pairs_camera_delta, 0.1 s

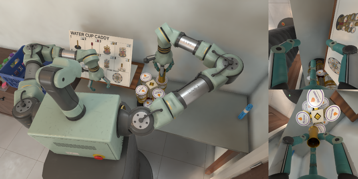R 148 -96 964, 7 58 81, 19 -81 56, 28, tips 0 -21 146, 19 11 146, -20 11 146. L -210 -30 1132, 7 57 82, -22 -79 57, 82, tips 0 49 146, 42 -24 146, -43 -25 146. Base. Camera 1859, -7 -57 -82

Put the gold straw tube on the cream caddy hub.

R: position x=-11 y=-8 z=+18 rotation rx=+0.4 ry=-0.1 rz=+0.1 grip=-14 thumb thumb_x=+0 thumb_y=+22 thumb_z=-11 index index_x=-25 index_y=-15 index_z=-16 middle middle_x=+25 middle_y=-16 middle_z=-16 | L: position x=+0 y=+0 z=+0 rotation rx=+0.0 ry=+0.1 rz=+0.0 grip=+1 thumb thumb_x=+0 thumb_y=+0 thumb_z=+0 index index_x=+0 index_y=+0 index_z=+0 middle middle_x=+0 middle_y=+0 middle_z=+0 | base forward=+0 left=+0 turn_left=+0.0
